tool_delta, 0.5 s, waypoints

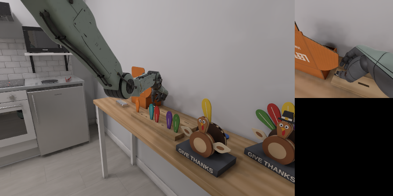R 59 336 1103, -29 86 41, 82 0 57, 16, tips 20 39 149, 31 74 150, 8 74 150, -13 48 79. Base. Camera 429, 0 28 96, 100 0 0

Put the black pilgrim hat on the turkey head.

R490499536500500500500t500500500i500500500m500499500r500500500 B500500500
